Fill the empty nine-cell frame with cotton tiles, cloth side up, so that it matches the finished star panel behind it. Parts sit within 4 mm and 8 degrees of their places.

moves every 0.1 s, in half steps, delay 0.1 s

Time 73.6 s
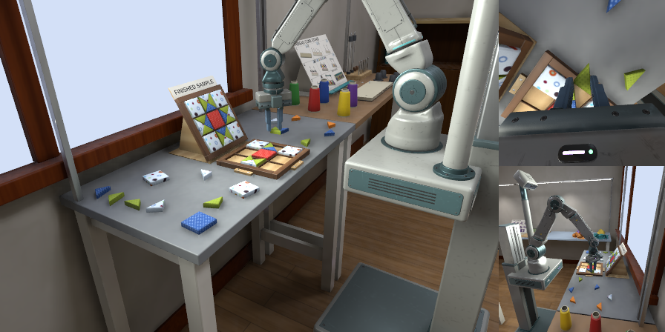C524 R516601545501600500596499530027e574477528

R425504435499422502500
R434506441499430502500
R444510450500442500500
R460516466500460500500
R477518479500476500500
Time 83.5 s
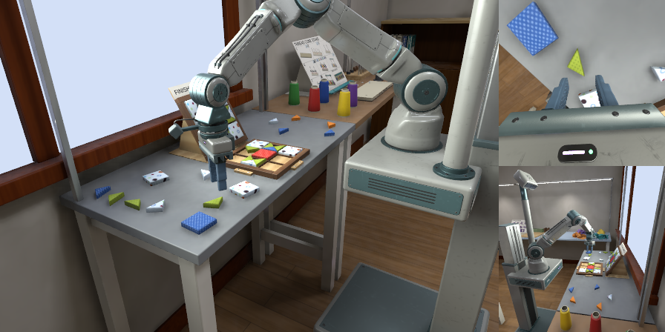C524 R477603450500600500454500589043e537503501

R492518485500484500500
R497512495
R502506501
R502502501
hold
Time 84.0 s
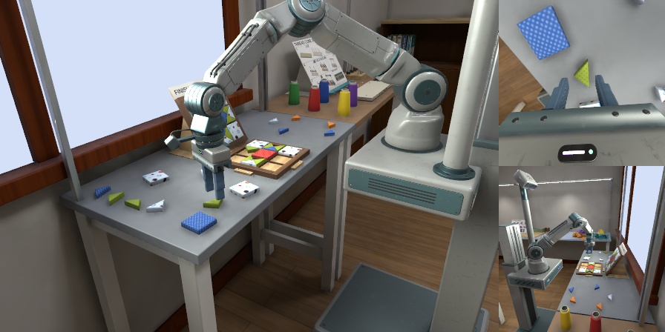C524 R475607447501600500445500584043e533508499

hold
R500510500
R499522498499500502500
R499528498
R500524500
R501516502
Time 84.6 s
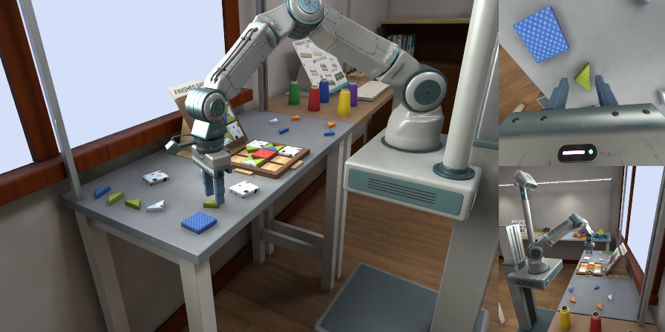C524 R475610447500600500445500584043e533509498

R502508501500500500460
R500502500500500500460
R500500500500500500460
hold
R499498502
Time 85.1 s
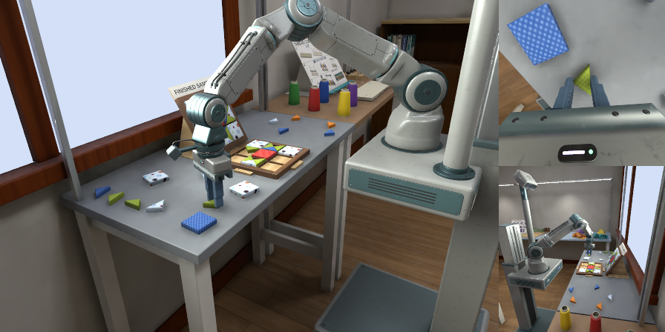C524 R475612447500600500445500584027e532510498

R501484502
R506466508500504500500
R524448532500518500500
R545444561500532500500
R564458587498544499500
